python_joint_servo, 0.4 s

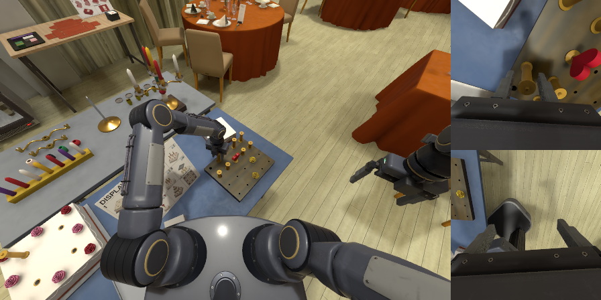R joints 13 -22 -22 114 -25 75 4, 198 -438 381, 0 0 -100, -57 -82 0, 110. L joints -8 72 12 78 -45 46 28, 525 25 54, 0 0 -100, -35 -94 0, 41. Torso joints 579. Base. Head -1 56. Camera 43 -3 829, 56 -1 -83, -3 -100 0
right.servo_j([0.229, -0.382, -0.392, 1.993, -0.443, 1.316, 0.070])
right.gripper.move(0.110)
left.servo_j([-0.143, 1.248, 0.208, 1.357, -0.794, 0.803, 0.495])
left.gripper.move(0.041)
torso.move(0.579)
base.move(0.000, 0.000, 0.000)
head.move(-0.026, 0.977)

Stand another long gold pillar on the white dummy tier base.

left.servo_j([-0.144, 1.249, 0.209, 1.355, -0.793, 0.806, 0.495])
left.gripper.move(0.021)
